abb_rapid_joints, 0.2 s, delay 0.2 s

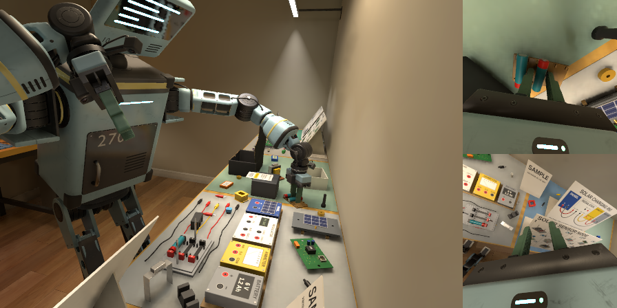R joints 106 53 -50 127 -107 107 11, 465 -250 406, 62 1 -79, 62 -61 49, 36. L joints 107 48 -123 60 -72 59 63, 555 480 19, 0 0 -100, 83 -56 0, 26. Torso joints 461. Base. Camera 870 -529 505, -52 81 -29, 83 55 5
T_ROB_R: MoveAbsJ [105.8,52.8,-49.9,127.4,-106.8,107.2,11.0], vmax, fine, tool0;
T_ROB_R: g_MoveTo 35.8;
T_ROB_L: MoveAbsJ [107.4,48.4,-123.1,59.7,-72.0,59.4,63.0], vmax, fine, tool0;
T_ROB_L: g_MoveTo 25.8;
Set_torso [461.4];
Set_base [0.0,0.0,0.0];

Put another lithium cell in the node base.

T_ROB_L: MoveAbsJ [108.0,48.8,-123.2,60.3,-72.1,59.9,63.3], vmax, fine, tool0;
T_ROB_L: g_MoveTo 0.0;
Set_base [0.1,-0.1,0.0];
